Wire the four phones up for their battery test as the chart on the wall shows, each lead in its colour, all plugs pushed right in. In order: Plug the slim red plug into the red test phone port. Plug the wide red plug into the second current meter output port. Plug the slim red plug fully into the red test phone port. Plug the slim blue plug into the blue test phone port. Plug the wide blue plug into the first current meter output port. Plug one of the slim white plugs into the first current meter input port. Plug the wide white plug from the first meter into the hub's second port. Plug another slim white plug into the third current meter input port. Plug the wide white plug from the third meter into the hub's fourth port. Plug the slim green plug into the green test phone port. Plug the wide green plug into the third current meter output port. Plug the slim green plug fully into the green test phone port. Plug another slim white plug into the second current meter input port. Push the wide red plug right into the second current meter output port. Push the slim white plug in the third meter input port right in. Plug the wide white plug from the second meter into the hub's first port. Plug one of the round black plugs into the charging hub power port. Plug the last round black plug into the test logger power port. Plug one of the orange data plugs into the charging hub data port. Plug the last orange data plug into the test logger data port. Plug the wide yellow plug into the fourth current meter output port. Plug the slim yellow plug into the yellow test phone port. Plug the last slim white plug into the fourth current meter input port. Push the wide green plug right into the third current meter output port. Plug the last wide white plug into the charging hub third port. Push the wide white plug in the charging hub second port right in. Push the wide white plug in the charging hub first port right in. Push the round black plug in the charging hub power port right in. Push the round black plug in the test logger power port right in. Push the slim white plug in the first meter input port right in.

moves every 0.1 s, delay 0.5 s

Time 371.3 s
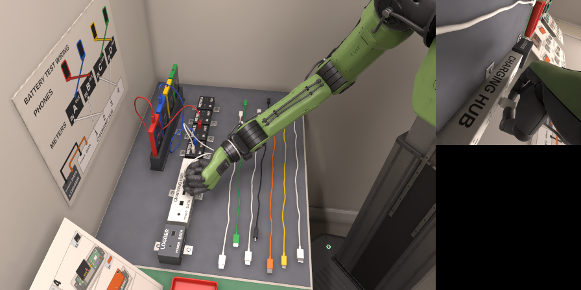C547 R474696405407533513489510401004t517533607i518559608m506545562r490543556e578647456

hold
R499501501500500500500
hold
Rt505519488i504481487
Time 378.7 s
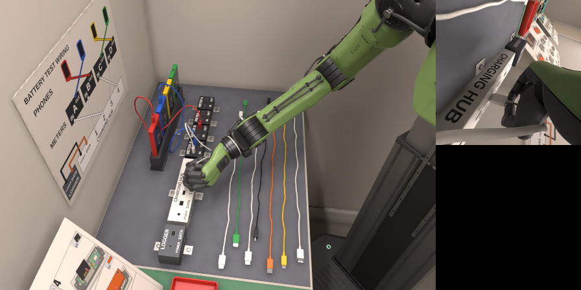C547 R474692404406532511491508401000t517539605i519552607m507545563r490543555e577646458

hold
Rt502511495
Rt502508496i502493495m500500501r500500502
R501501500t501498499i500504498m500500502r500499505
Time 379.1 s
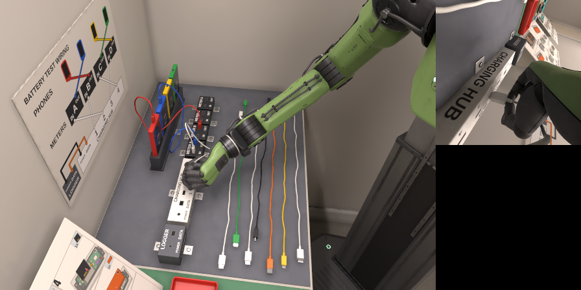C547 R473691404406532511491508401000t517540604i520550607m507545563r490543555e577645459

R501500500t500490501i498514500m500497508r500499507
R502499500500500500500t500487503i498516501m500499507r500500507
R506498500500499499500t500487504i498514501m499499506r500499505
R510497499t500494501m499501505r500498504
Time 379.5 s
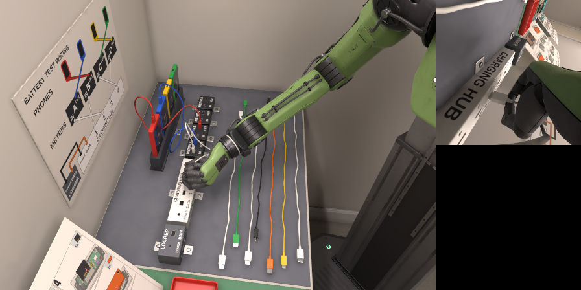C547 R473691404406532511491508401000t517541605i520550607m507545563r490543555e577645459

R513495498500498499500i500501500
R514494498500498499500
R511495499t500501499
R505497499500499499500
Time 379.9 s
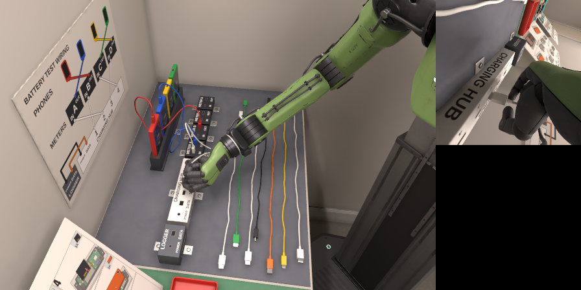C547 R474691404406533511491508401007t517531607i518564608m507543570r490542563e578645459

R501499500500500500500
hold
hold
R500500500
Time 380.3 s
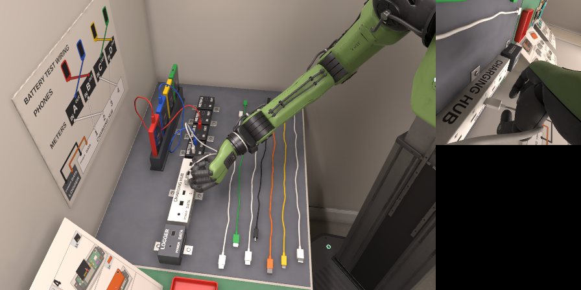C547 R479689404407535508494508401013t517527607i517567608m506544574r490540566e580643463

R499501500
R496503499501502500500
R493505499502503500500
R489504499
R488503499500502501500
R491501500
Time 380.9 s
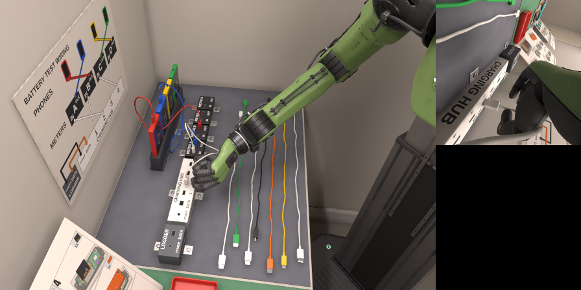C547 R480689404407535508495508400012t517528606i517567608m506544574r490540566e581643463

R494501500500501500500
hold
hold
Ri500498500
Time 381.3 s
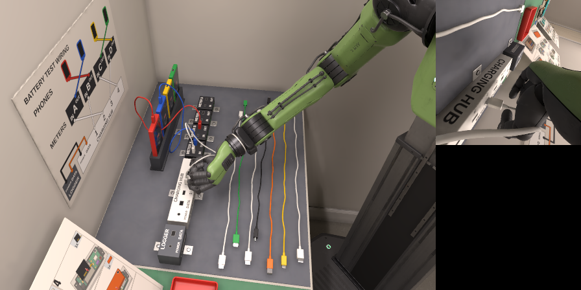C547 R477690404407534511492510401012t517528606i517567608m506544574r490540566e579645461

Rt500504500i500495500
hold
Rt500504500i501495500
Ri501495500
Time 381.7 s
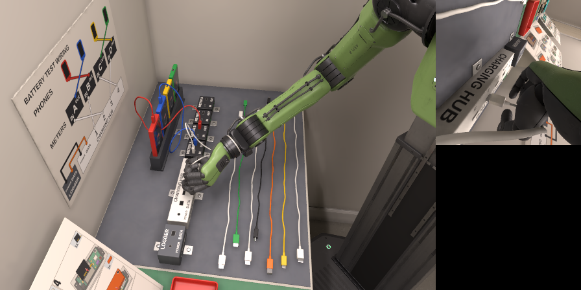C547 R474691403407534513490510401012t517528606i517567608m506544574r490540566e578646459

Rt500502500i501495500
Rt500502500i500495500
Rt500502500i500495500
Rt500503500i500495500
Rt500503500i501494499
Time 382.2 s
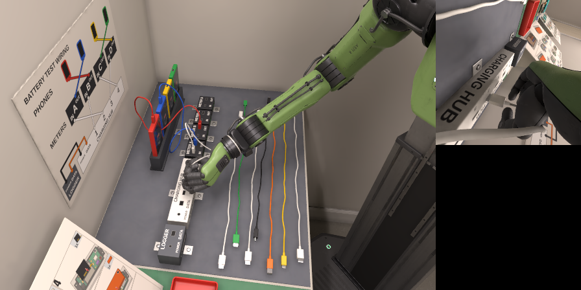C547 R474691403407534513490510401006t517532606i518562608m506544574r490540566e578646459

Rt500503500i501494499
Rt500499500i500498499
Rt501505497i501494496m500500499r500500499
Rt501511494i502489493m500500497r500500497
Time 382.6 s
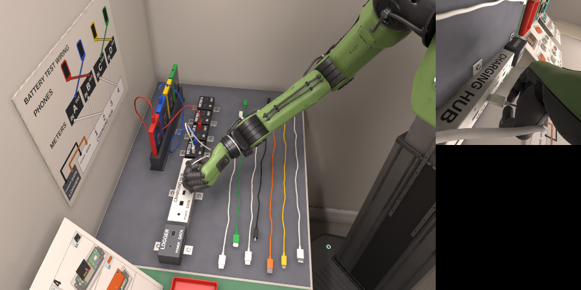C547 R474691403407534513490510401001t517534606i518557608m506544574r490540566e578646459

Rt502514493i503487492
Rm500500497r500500497
Rm500500497r500500497
Rm500500497
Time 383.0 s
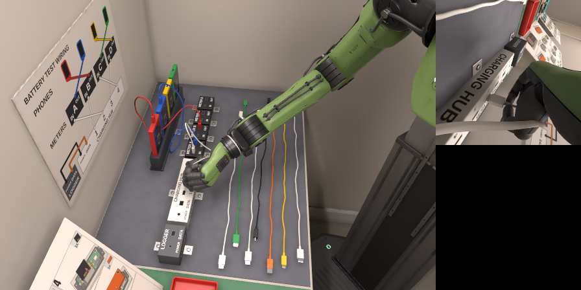C547 R474691403407534513490510401000t517536607i519553609m506544574r490540566e578646459

Rm500500497r500500497
Rm500500497r500501497
hold
R500500501m500500497r500501498
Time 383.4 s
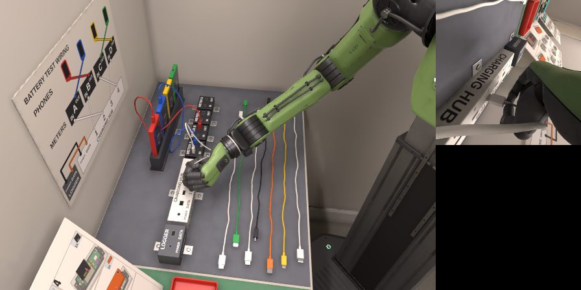C547 R474691403407534513490510401000t518538606i519551608m506544571r490540563e578646459

R499500502
R499500503m500501497r500501498
R499500502
Rt501510495i502489493r500501499
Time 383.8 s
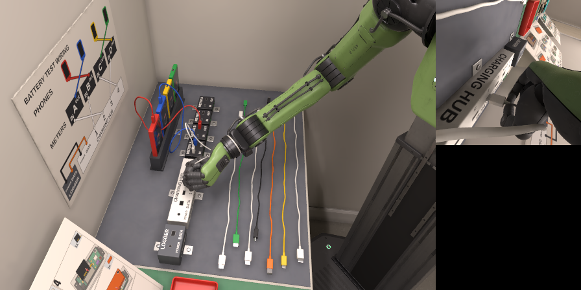C547 R474691403407534513490510401000t518538606i519551608m506544567r490540559e578646459

Rt501506497i502493496r500501499
Rt500505498i501494497
Ri500493496
R500502502t500508496i498492495
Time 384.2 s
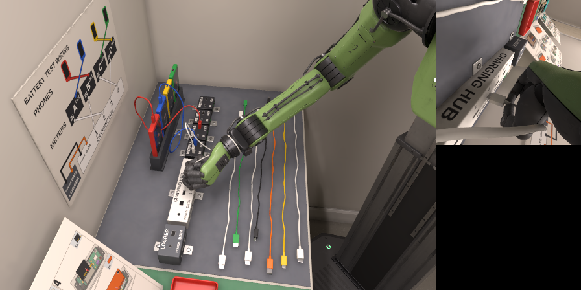C547 R474691404407534513490510401000t518538606i519552608m506544564r490542557e577645459

Rt501507497i501492495
R500503501t501506497
R500507502t500507497
R501508505t500509496
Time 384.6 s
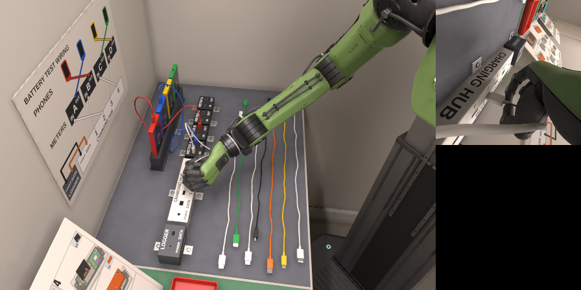C547 R473690404407534512490509401000t518537606i522552608m506545563r490543556e577645459

R501509507t500510495i497493496
R501510508t500511494i497492495
R501510507t501512494i499490494
R500509506i502488493
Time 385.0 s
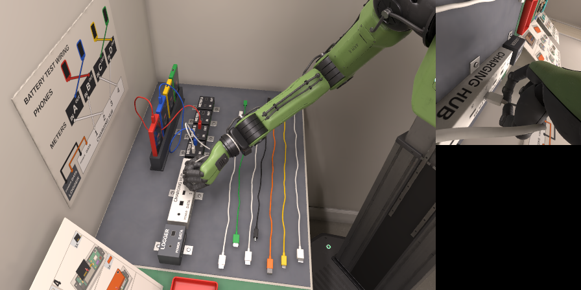C547 R473690403407533512490509401000t519537606i524550607m506545563r490543555e577645459

R500510505
R500509504501500500500
R501510504t502510495i502489493
R501511504
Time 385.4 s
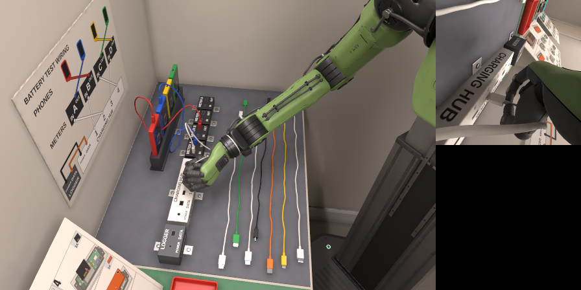C547 R473691404407534512490509401000t517538605i520551607m506545563r490543555e577645459

R501513504
R501514505
R501514505i503488492
Rt503511494
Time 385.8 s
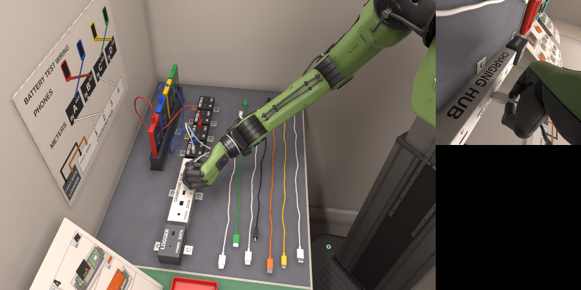C547 R473692405406533512490509401000t517541605i519550607m506545562r490543555e577645459

hold
Ri503488491
hold
hold
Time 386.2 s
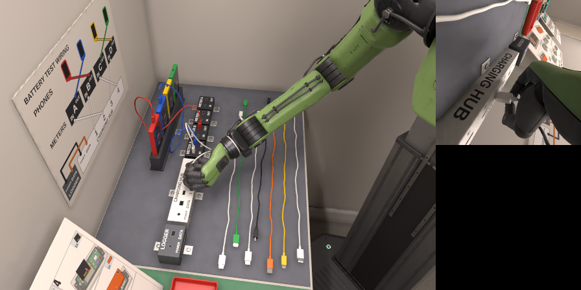C547 R474694405406533512490509401000t516541605i520550608m506545562r490543555e578646458

R500504501t502508495i502491493m500500502r500500501
R499501501500500500500t502500499i500502497m500499507r500499505
R500500500t501490501i498513500m500497508
R501500500t501488502i498516500m500499511r500497507
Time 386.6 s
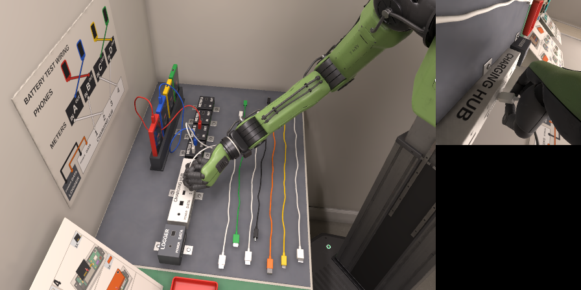C547 R473694406406533512490509401000t516541605i519550608m506545561r490543555e578646458

R505500499500499500500t500488502i498514500m500500509r500498507
R509499499500499499500i499509500m500501508r500499505
R512498499501498498500t500497500i499505499m500502506
R514495499i500502499m500502505
R511495499500498499500i500499500
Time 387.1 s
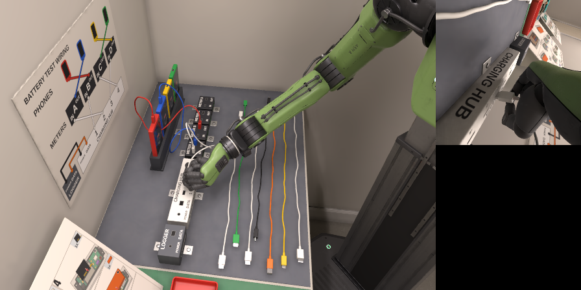C547 R473694406407533512490509401000t517539605i519554607m506543565r490542559e577646459

Ri500496500m500500499
hold
hold
Rm500499498
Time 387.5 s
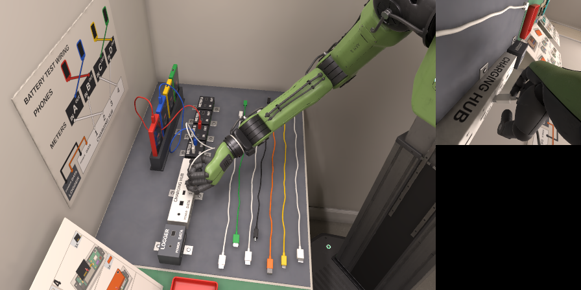C547 R477693405407535511492509401014t517528607i517570608m506543575r490540566e579644461

Ri500499500
R500501499
R498502498500500501500
R496504497500500502500
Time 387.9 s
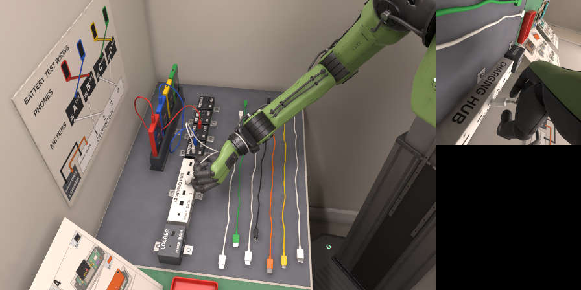C547 R480691405407536510493509401014t517527607i517567608m506544576r490540566e581643463

R495506497500500502500
R495507497501501502500
R494506499501500502500
R495505500500500502500
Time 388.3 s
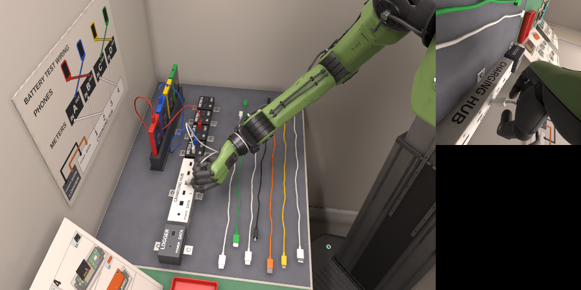C547 R480692405407536510493509401012t517527607i517566607m506543574r490540566e581643462

hold
R499501500
hold
hold
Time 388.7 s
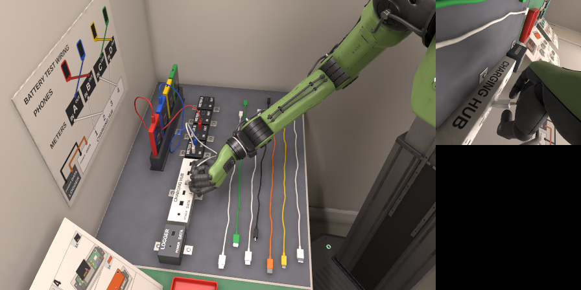C547 R478694404406533510493510401012t517527607i517566607m506543574r490540566e581646459

hold
hold
hold
hold
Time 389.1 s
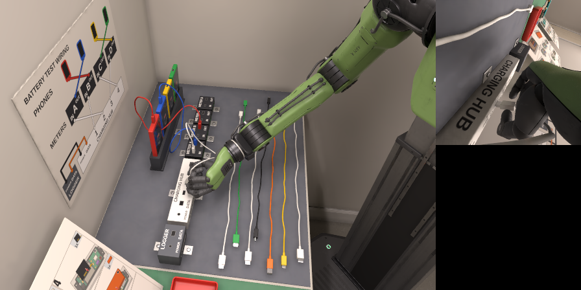C547 R476695404405531510492510401012t517527607i517566607m506543574r490540566e580647457

hold
hold
hold
R499500501
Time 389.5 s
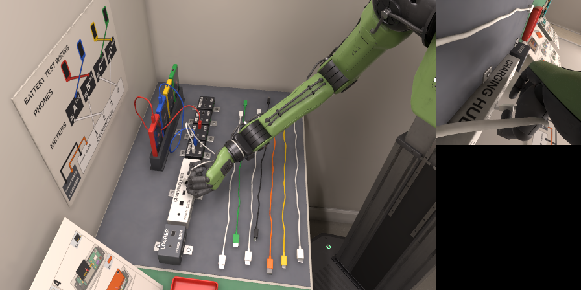C547 R476695404405531510492510401012t517527607i517566607m506543574r490540566e580647457

R498500502
R497501502
R498501501500500501500
R499501500
hold
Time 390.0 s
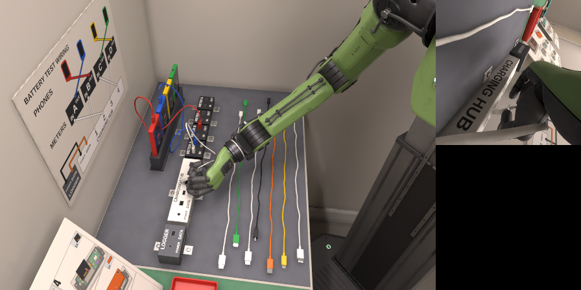C547 R476695404405531510492510401012t517527607i517566607m506543574r490540566e580647457

R500500500
hold
Rt500504500i500496501
Rt500505500
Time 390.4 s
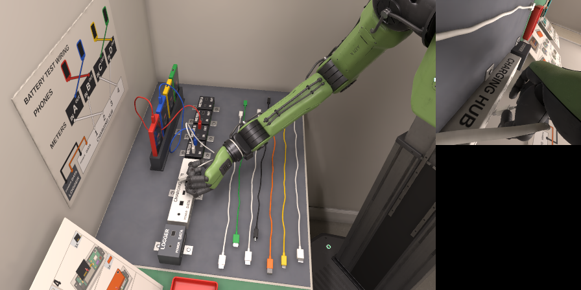C547 R475695404405530510492509401012t517527607i517566607m506543574r490540566e579647457

Ri500495500
Ri501494500
Rt500502500i501494500
Ri501494500
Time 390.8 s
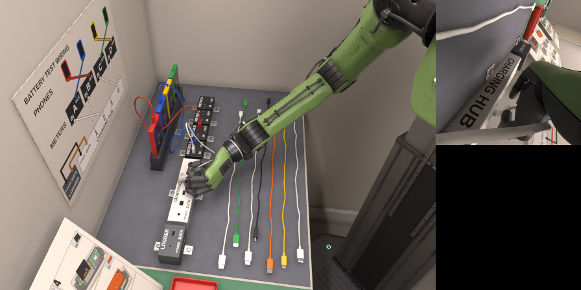C547 R475695404405530510492509401012t517527607i517566607m506543574r490540566e579647457

Rt500501499i500497498
Rt501505497i501494496m500500498r500500498
Rt501506496i501494496m500500497r500500497
Rt501506497m500500497
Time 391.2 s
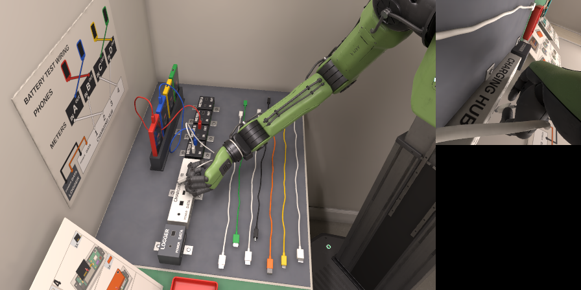C547 R475695404405530510492509401005t517532607i518561608m506543574r490540566e579647457

Rm500500497r500500497
Rm500500497r500500497
Rm500500497
R500499500500500499500m500500497r500500497
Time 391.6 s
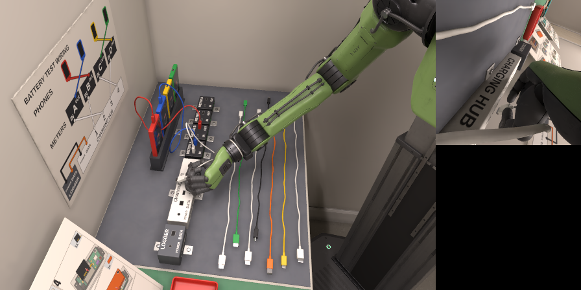C547 R475695404405530510492509401004t517531607i518558608m506543574r490540565e579647457

R503497499500502496500
R507496498499503493500m500500497r500501497
R511497497499502494500
R512498498500501496500m500500497r500501498
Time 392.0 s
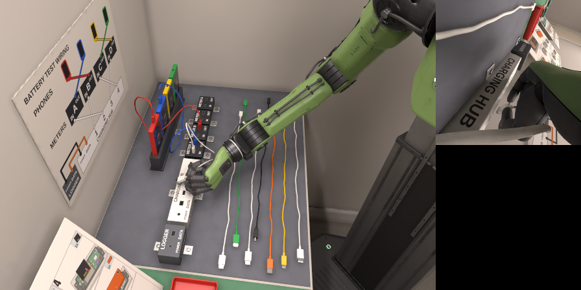C547 R475695404405530510492509401004t518532607i518558608m506543570r490540561e579647457

R511500498500500497500
R509501499
R506502499500500499500m500501499r500502499
hold
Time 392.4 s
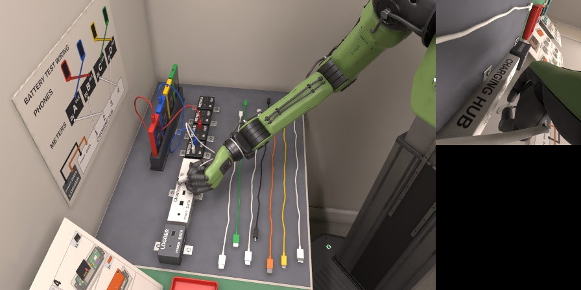C547 R477695404407535512490509401004t518532607i518558608m506543566r490541558e580646458

hold
hold
R500501501
R501502501
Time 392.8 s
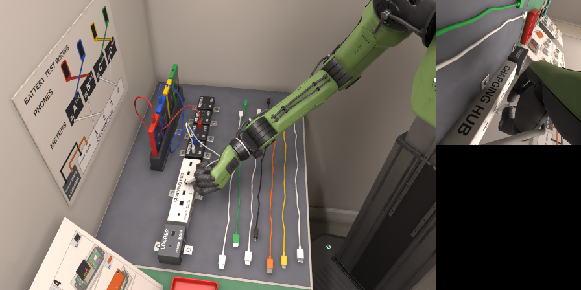C547 R481695404409539513490510401004t518532607i518558608m506543564r490542556e583645459

R501502500
R500502500
R499501499
R499501499
R499501500
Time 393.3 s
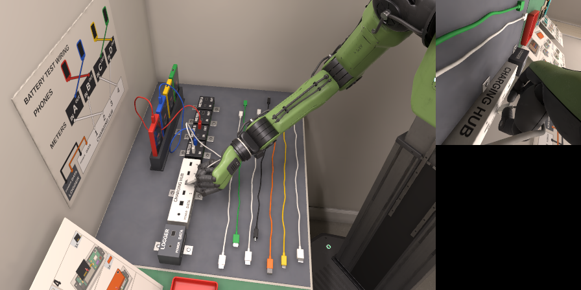C547 R482695404409540513490510401004t518532607i518558608m506544563r490543556e583646459

R499500501
hold
R499500500
R499499500500500501500
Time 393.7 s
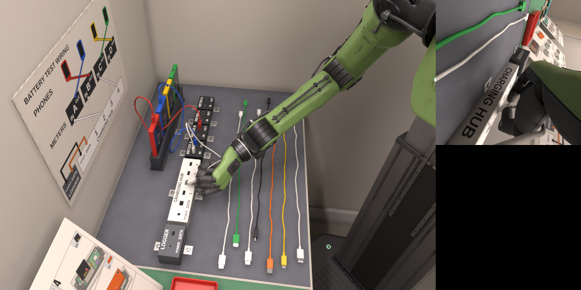C547 R482696403409540513490510401004t518532607i518558608m506544563r490543556e583646459

R498498500
R498497500
R497497500
R497497500
R497497500
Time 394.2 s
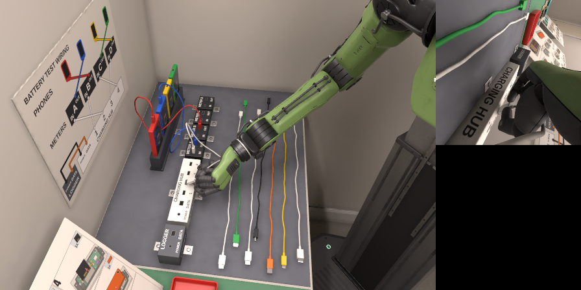C547 R481696404409540513490510401004t518532607i518558608m506544563r490543556e583646459

R497497500
R497498500500500501500
hold
hold
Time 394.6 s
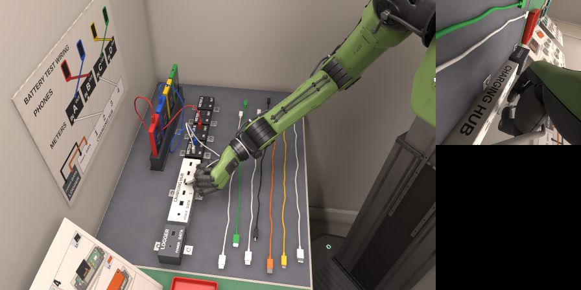C547 R480695404409539513490509401004t518532607i518558608m506544563r490543556e582646459

hold
R508500500500500498500
R516499499499500496500
R520499499499500496500
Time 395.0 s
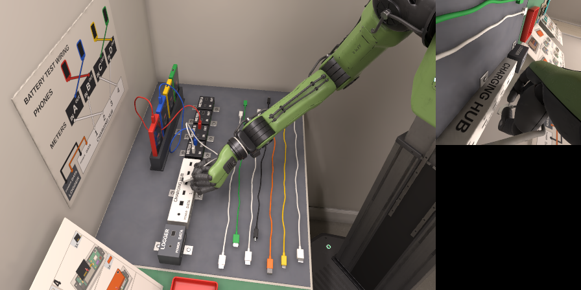C547 R479694404409538513490509401004t518532607i518558608m506544563r490543556e581645459

R520500499500500496500
R516502499500500497500
R511504498
R505507499
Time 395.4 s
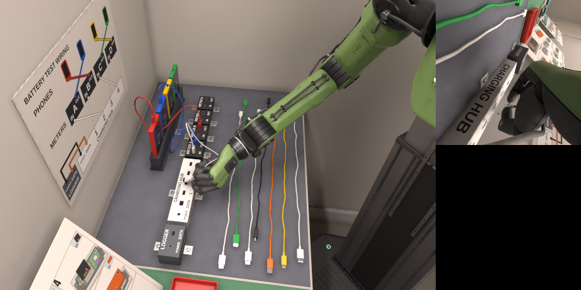C547 R481694404409540513490510401004t518532607i518558608m506544563r490543556e582645460

R502509500
R500508500
R499505500500500501500
R498502500
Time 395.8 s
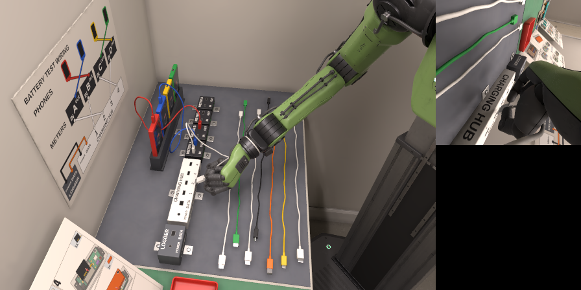C547 R489695403411545513490509401004t518532607i518558608m506544563r490543556e587644462

R497500500
R497498500
R497497501
R497496501
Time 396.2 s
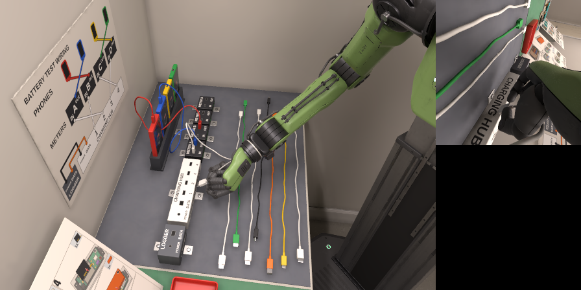C547 R489698403411544513490509401004t518532607i518558608m506544563r490543556e588645460

R497496500
R497496500500500501500
R496496500
R496497500
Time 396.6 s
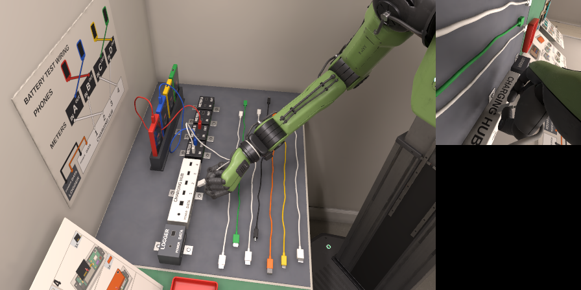C547 R488698403411544513490509401004t518532607i518558608m506544563r490543556e588645460

R497497500
R497497500
R496498501500500501500
R496498501
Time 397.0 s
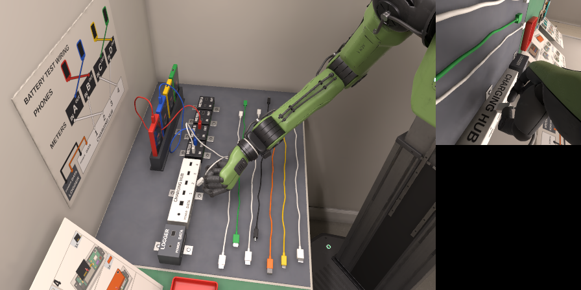C547 R487696403411543513490509401004t518532607i518558608m506544563r490543556e587645461

R496498501
R495498500500500501500
R495499500
R496499500501500501500
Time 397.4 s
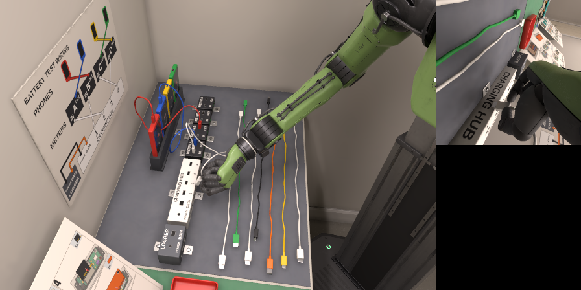C547 R485695403410543513490509401004t518532607i518558608m506544563r490543556e585645461

R496499500
Rt500504498i501495498r500499501
Rt500503498i501496498m500500502r500499502
Rm500500503r500499503
